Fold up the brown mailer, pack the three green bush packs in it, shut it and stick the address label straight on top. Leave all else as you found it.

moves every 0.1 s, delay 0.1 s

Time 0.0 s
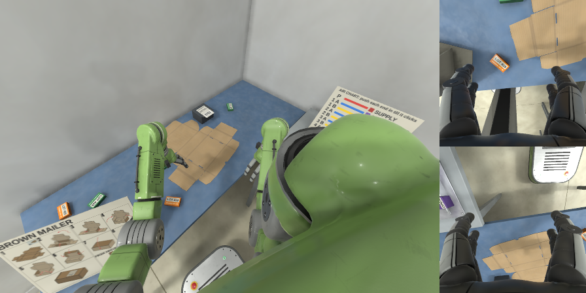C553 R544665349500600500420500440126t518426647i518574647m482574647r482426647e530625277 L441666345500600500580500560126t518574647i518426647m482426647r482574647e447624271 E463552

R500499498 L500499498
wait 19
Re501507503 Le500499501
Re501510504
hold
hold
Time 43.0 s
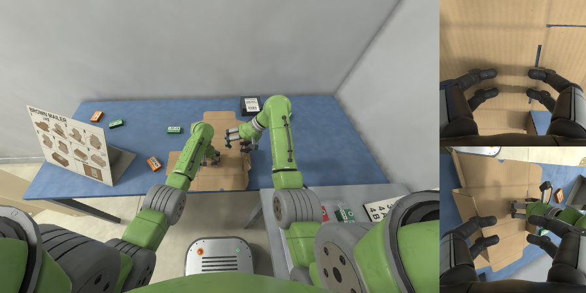C556 R514650354454589499411454498046t518469631i518531630m482531631r482469630e546610280 L480693359500600500400500497046t519530631i518469630m482469631r482532630e459620286 E498556

R499517473500499481500
R497519472500499482500
R497520472500500482500 Lr500504503
R497526473500500483500t500500501r500500501 L498502493
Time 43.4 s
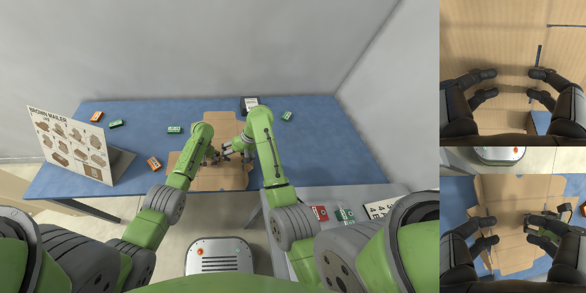C556 R514656342479598500402479497046t518469630i518531630m482531631r482469630e543612270 L480693359501600501400501497046t519530631i518469630m482469631r482532630e459620286 E498556

R495534475499500484500 L493486487497499499500t499502502
R493541481499500488500 L486477477495499498500t499501501m500499501r500503502
R491546488500500493500 L479477467492499497500t499500499i500502499m500501499r500498499
R491549494 L473487457490500496500i500506498m500502499r500496498
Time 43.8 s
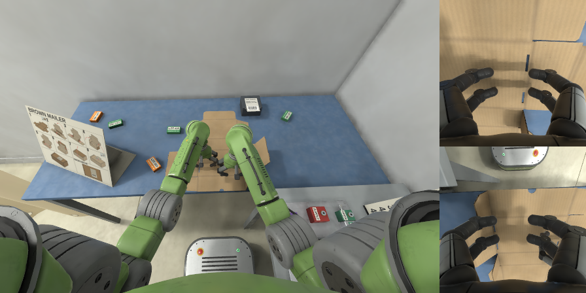C556 R512671332500600500400500497046t518469631i518531630m482531631r482469631e541617262 L476687351503600496400502496053t518532632i518462634m482467632r482535633e457619280 E498556

R490550498 L471491455489500495500
R493543499e499510501 L471496458492500495500i500504498m500501499e487503472
R496528500 L472502463498500496500m500501499r500499499
R499517500 L476509472505500498500
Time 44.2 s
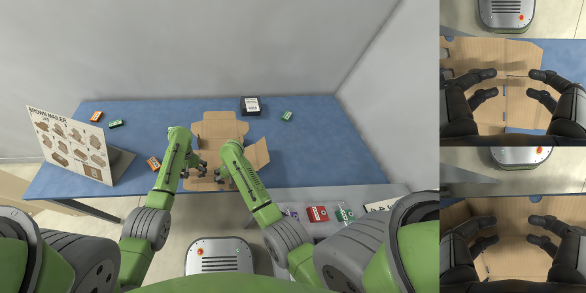C556 R509690332501600499400501497046t518469631i518531630m482531631r482469631e541623262 L465684335510599486401509495047t518531631i518468631m482469631r482532631e451619269 E498556

R500514500 L483514483512500500500
R501511499 L490512493513500501500
R501511498
Ri500500502
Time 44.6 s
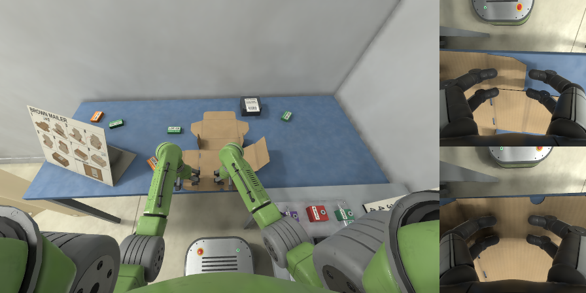C556 R509693334501600501400501497046t518469630i518531629m482530630r482469630e541625264 L459689330510599500401510497047t518531631i518469631m482469631r482531631e449625255 E498556

Ri500501502
Rm500501502
Ri500501503
Rm500502502 L500501500
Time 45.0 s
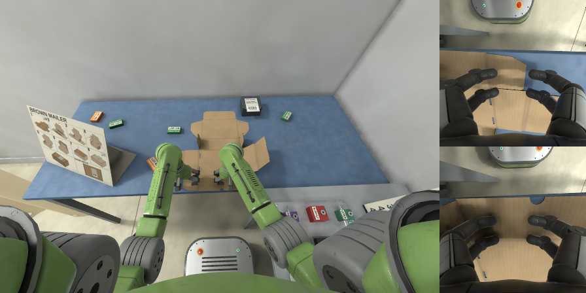C556 R509693333501600501400501497046t518469630i518531629m482530629r482469630e541625263 L459689330510600500401510497047t518531631i518469631m482469631r482531631e448625253 E498556

L500505501
Rt501501502i500501504m500502503r500500502 L500509501
L500511501
L499510502
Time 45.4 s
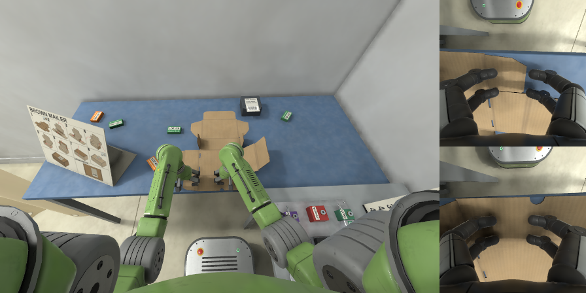C556 R509693333500600501400500497046t519469630i518531629m482530630r482468630e541625264 L459691330510599500401510497047t518531631i518469631m482469631r482531631e448626254 E498556

Ri500502504m500503503r500501502 L500506502
hold
L503501500
Rr500501502 L506502501
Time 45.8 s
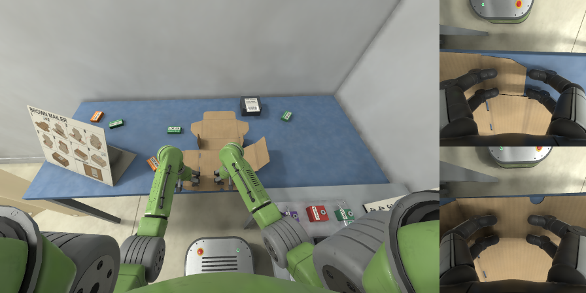C556 R509693334500600501400500497045t519469631i518530630m482530630r482469630e541624264 L458693330510600500401510497046t518531631i518469631m482469631r482531630e448626254 E498556

Rt500500501i500503503m500504502 L508502501
L507502501
Ri500503504 L505502501500500499500
Rt499499502m500505503 L504502501500500498500
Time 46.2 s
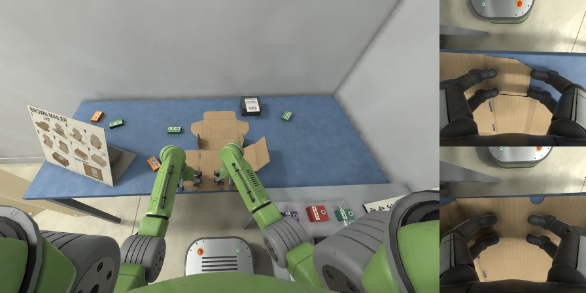C556 R509693334500600501400500497045t519469631i518530630m482530630r482469630e541624264 L461693330509600500400509497049t518534631i518469631m482469631r482533630e449626254 E498556

Ri500504504 L503501501500500494500t501496499r500497500
Rt499499501 L503499501500500490500r500496500
L502495501500500489500t500494499
Rm500506503 L503492500500500490500r500495500
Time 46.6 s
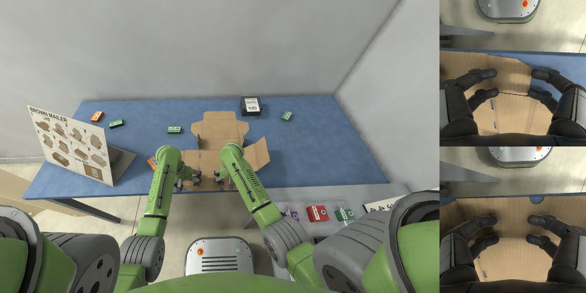C556 R509693334500600501400500497045t518470631i518530630m482530631r482468631e541624264 L461692331518598501402518497050t519535631i518469631m482469631r482534631e449626254 E498556

Ri500505504 L504489501499500492500t500493499r500494500
L505486501498500493500t500492498
Rt500498501 L508484502499499496500r500493499
Ri500506504m500507503 L512484501501500499500t500491497r500493499
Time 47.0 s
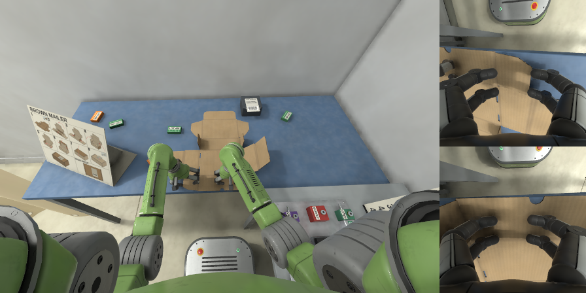C556 R509693334500600501400500497045t518469631i518530630m482530631r482468631e541624263 L461687330528596500404528497049t519534632i518469631m482469631r482533631e448625254 E498556

L516484501501500501500r500493499
L519484501t500491498
Ri500507504r500502502 L522486502498500498500r500493499
Rm500508502 L522488502496500495500r500495500
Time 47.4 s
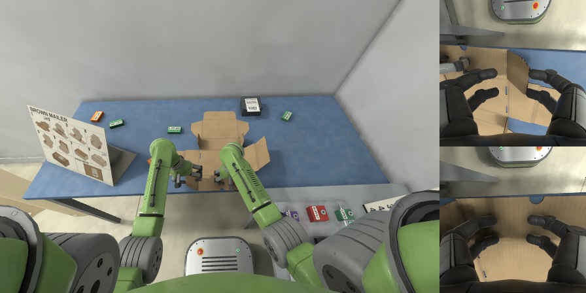C556 R509693334500600501400500497045t518469631i518530630m482530631r482468631e541625264 L466679331526597501403526497045t519530629i518469631m482469631r482529629e449622254 E498556

Ri500507504 L519492503492499491500t499496501
Rt501498501i500507504 L515495503487499489500r500501503
Rr500501501 L512495504484499488500t499501502r500503504
L511495503485499487500t500505501r500506505
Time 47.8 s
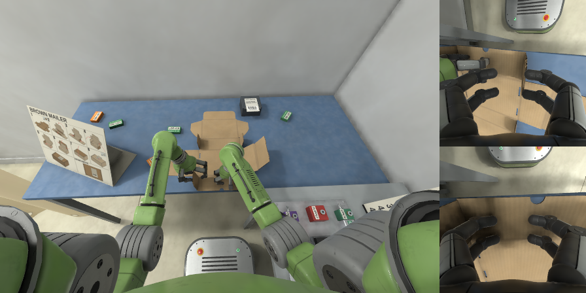C556 R509693334500600501400500497047t518469631i518531630m482533631r482470631e540625264 L473674331536593490407535492040t518525630i518469631m482469631r482524627e448618260 E498556

Rm500505502r500500501 L515498503491498484500t501506500r500508505
L519502502496497482500t501505500r500509505
Rm500504503 L519506502499496482500r500510505
L516506503500496484500r500506502
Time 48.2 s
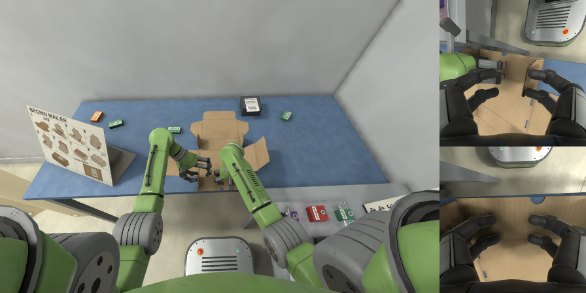C556 R509693333500600501400500497047t519469631i518531630m482533630r482470630e541624263 L480673331556581482417554484046t519531630i518469631m482469631r482531632e447616266 E498556

Rt500498501r500499502 L515508502500496486500r500503500
Rt499499501 L515511502500497488500
Rm500504503 L513515501500498491500r500500499
L510518501500498494500r500499499
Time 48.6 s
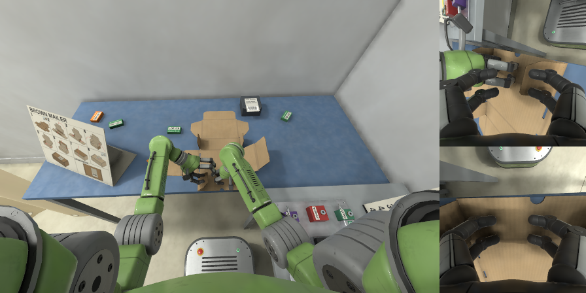C556 R509693334500600501400500497047t518468631i518531630m482532630r482469630e541624263 L487676332571569485429568481047t519531631i518469631m482469631r482535632e447620266 E498556

Rm500503503 L505520501r500499499
L502518501501500500500r500499499
L500512500r500499500
L501508499r500499500
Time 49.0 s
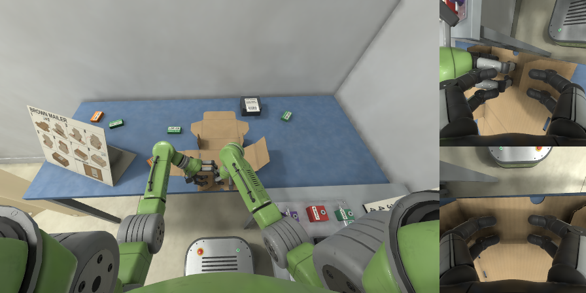C556 R509693334500600501400500497047t518468631i518531630m482532631r482469631e541625263 L488682333573567486432571481047t519531631i518469631m482470628r482532631e447623267 E498556

Lm500499503
R501509500i500508505 L500503499498501502500m500499504
R501498510 L488490498498502507500
R502486523t501500501r500499501 L475476498499503512500m500499504
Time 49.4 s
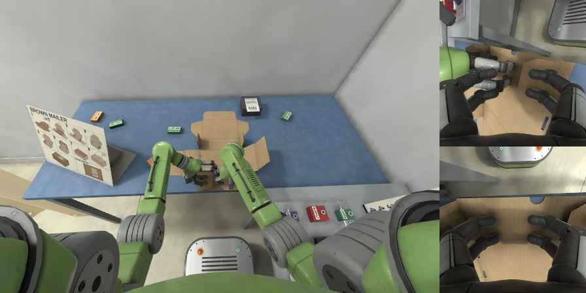C556 R509693334500600501400500497047t518468631i518531631m482532631r482469631e541624264 L488682333572568486431570481047t519531631i518469631m482469629r482530631e447623267 E498556

R502485540t501501500i500506503m500502501 L471468501500504516500r500501500
R502490549i500497498m500498498r500500499 L473471503500505517500m500501499
R502497553t500501499i500494496m500497498 L472482512501504517500
R502499554i500494496m500497498 L468493523503503517500
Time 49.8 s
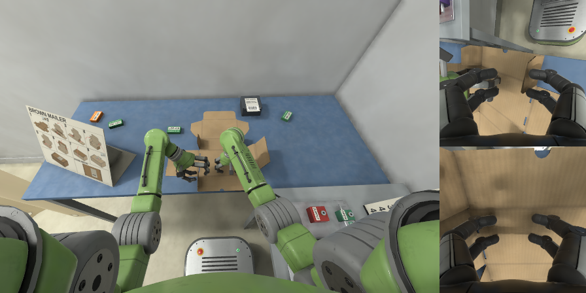C556 R510689352501600499400501497050t519469631i518535633m482533632r482468631e536620280 L474671333553583483415551485047t519531631i518469631m482469631r482531631e447615267 E498556

R503502553 L465501531505502515500
R503505548i500498499 L465504534506502514500
R502509530 L465506535507502513500
R501512511 L465506535507502513500
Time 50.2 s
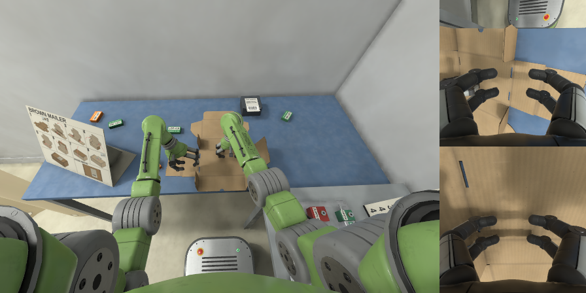C556 R510690370501600499400501497047t519469631i518532631m482532631r482469631e532616295 L461673345537592487407536490047t519531631i518469631m482469631r482531631e445615275 E498556

R501514499 L465505534507501513500
R501512497 L465505534508501514500
R501513497 L465510534507501513500
L466516533507501512500
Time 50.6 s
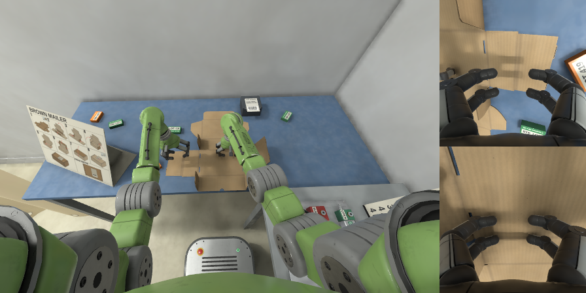C556 R510693373500600501400500497046t519469630i518531629m482531630r482468630e532616300 L446676361521598495402520495047t519531631i518469631m482469631r482531631e443615286 E498556

Rr500501501 L471528524505501509500
Ri500501502 L478537513
Rm500501502 L487527505502500503500
Rt499501502i500501503 L495511502
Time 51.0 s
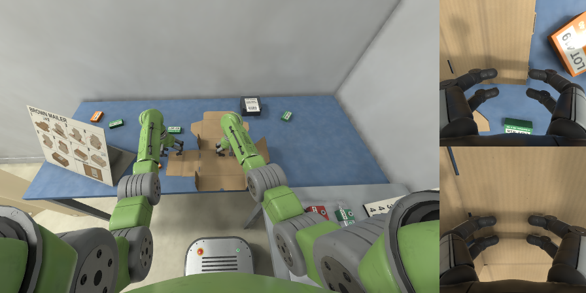C556 R510693373501600501400501497046t519468630i518531629m482531629r482468629e532616300 L435688369512599499401512497047t519531631i518469631m482469631r482531631e441617294 E498556

Rm500501503r500502502
Ri500501504
Ri500502504m500502503r500502502
Rt500500502
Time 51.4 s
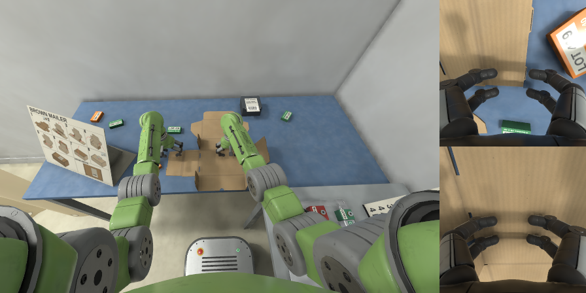C556 R510693373500600501400500497045t518469630i518531630m482530630r482468630e532616300 L434689369510599500401510497047t519531631i518469631m482469631r482531631e440619294 E498556

Rr500502502
L501501501
hold
Rt501499502i500502504
hold
Ri500503504m500503503
L500502501
L501506501
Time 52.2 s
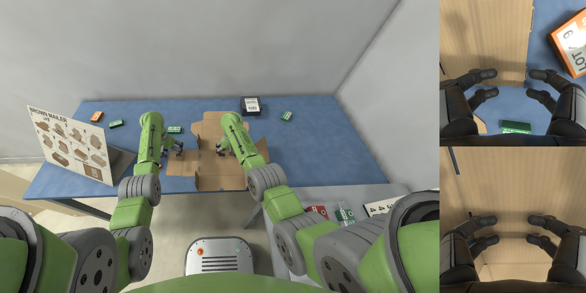C556 R510693373500600501400500497045t519470631i518530630m482530631r482469631e532616300 L434689369510599500401510497047t519531631i518469631m482469631r482531631e441619294 E498556

Rt500498501 L501510500
L501511500
Ri500504504 L500509500
Rm500504502
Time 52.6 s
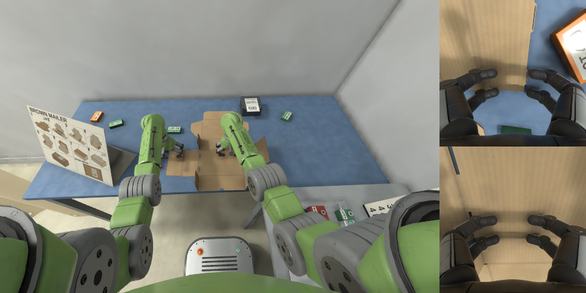C556 R510693373500600501400500497045t519470631i518530630m482530631r482469631e532616300 L435693369510599500401510497047t519531631i518469631m482469631r482531631e440620294 E498556

L502502501
Ri500505504r500500502 L506502500
Rt499497501 L509502500
L510502500
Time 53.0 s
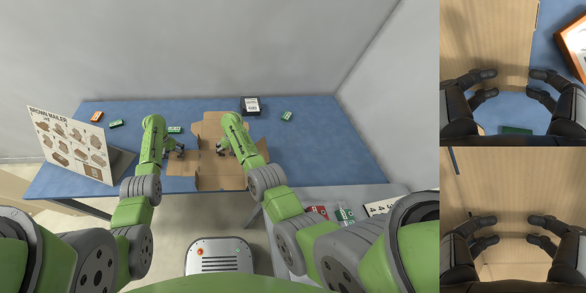C556 R510693373500600501400500497045t519470631i518530630m482530631r482469631e532616300 L436693370510600501401510497048t519533631i518469631m482469631r482531631e441620294 E498556

Rm500505503 L509503500t499497500
Ri500506504m500505502r500500501 Lt499495500r500499500
L506502500500499496500t499493500
Rm500506502 L505501501500499491500t500492499r500497500
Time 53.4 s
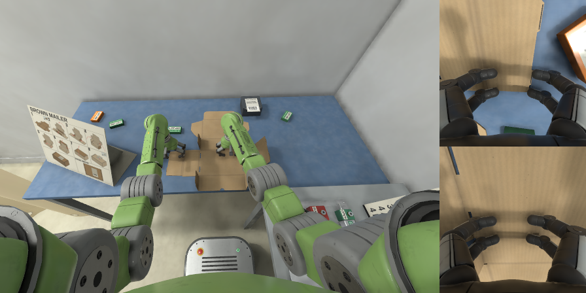C556 R511693373500600501400500497046t518468631i518530630m482530631r482469631e532616301 L437693370509600500400509497052t518536631i518469631m482469631r482533631e442620294 E498556

Rt500499501i500507504 L505498501500500489500t500490499
L505495501500500489500t500489498r500496499
L506491501501500491500t500488498r500496499
Rt501499501i500508504 L507486501501500492500t501487497
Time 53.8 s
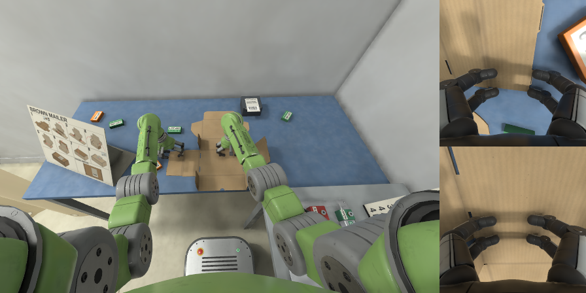C556 R511693373500600501400500497046t518468631i518530630m482530630r482469630e533615300 L437691369522597500403522497052t518537632i518469631m482469631r482533631e439619295 E498556

Rm500506503 L510483501500500494500t501486497r500495499
L513481501t501485496
Ri500509504m500507503 L517481501500499500500t500484495r500499500
R501513495t500500501 L522481501500499501500t500483495r500502500
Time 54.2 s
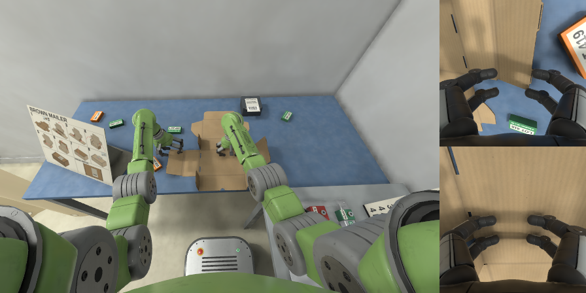C556 R511693373500600501400500497046t519468631i518530630m482531630r482469630e533616300 L439683370527596501404527498052t519536632i518469631m482469631r482529630e438616295 E498556

L526482501500499499500t500484495
L528485501499500494500
Ri500510505 L525489501499500493500t500493501
Ri500509504r500499502 L517491501500500494500t500499503
